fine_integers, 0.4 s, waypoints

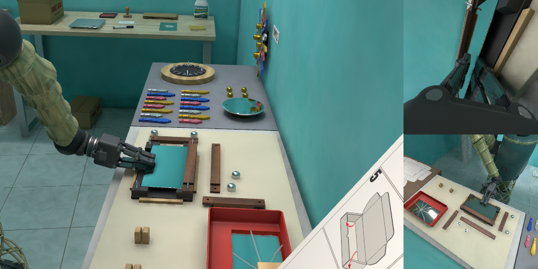R 708 -7 48, 96 -2 -27, -27 1 -96, 13. Base. Camera 866 -1093 694, 0 89 -45, 100 2 3
70829,-736,4841,-13931,14235,-10775,1307,0,0,0

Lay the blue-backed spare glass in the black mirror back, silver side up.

67745,-677,5166,-13926,14237,-10776,2710,-5,0,1
